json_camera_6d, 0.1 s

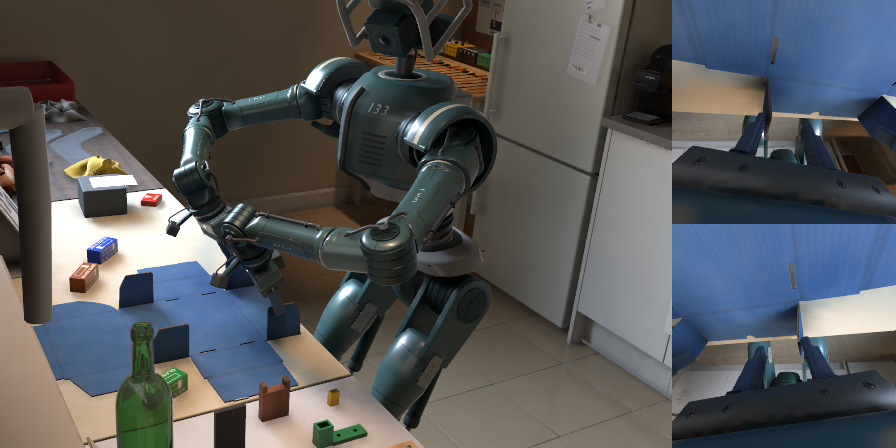R -213 81 1779, 40 83 39, -46 -18 87, 49. L -124 149 1628, 21 70 68, -47 -54 70, 49. Base. Camera 1602, 6 -92 -38
{"right": {"position": [-0.213, 0.081, 1.779], "rotation": [-0.792, 0.525, -0.313, -0.462, -0.180, 0.868], "gripper": 0.049}, "left": {"position": [-0.124, 0.149, 1.628], "rotation": [-0.860, 0.464, -0.215, -0.466, -0.537, 0.704], "gripper": 0.049}, "base": [0.000, 0.000, 0.000]}

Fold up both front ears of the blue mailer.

{"right": {"position": [-0.208, 0.088, 1.772], "rotation": [-0.796, 0.518, -0.315, -0.428, -0.112, 0.897], "gripper": 0.037}, "left": {"position": [-0.129, 0.149, 1.637], "rotation": [-0.860, 0.460, -0.221, -0.483, -0.592, 0.645], "gripper": 0.037}, "base": [0.000, 0.000, 0.000]}
